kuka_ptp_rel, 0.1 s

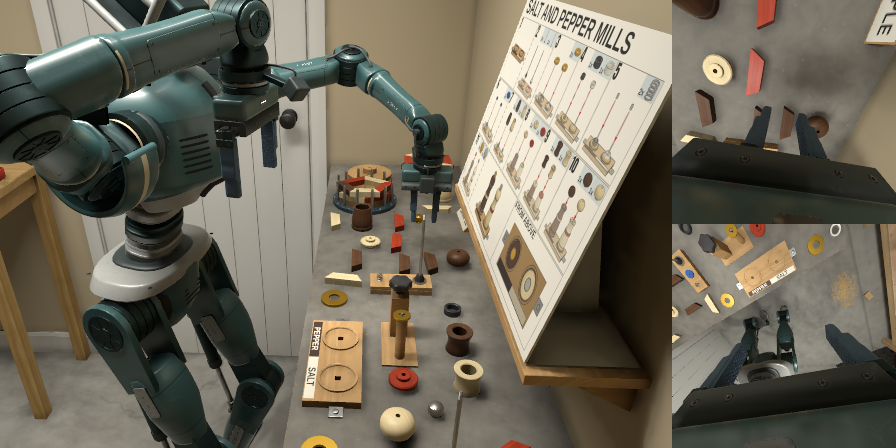R joints 139 52 -100 123 -50 97 -109, 300 -184 366, 0 0 -100, 0 -100 0, 110. L joints 101 52 -116 94 -85 72 141, 486 295 99, 0 0 -100, 98 20 0, 36. Torso joints 454. Base. Camera 646 -853 662, -28 85 -45, 95 31 0

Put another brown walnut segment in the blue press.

R: PTP_REL {A1 0.02, A2 -0.05, A3 0.02, A4 0.01, A5 0.03, A6 -0.02, A7 0.05}
L: PTP_REL {A1 -1.15, A2 -3.13, A3 0.50, A4 -2.57, A5 0.39, A6 -0.27, A7 2.21}
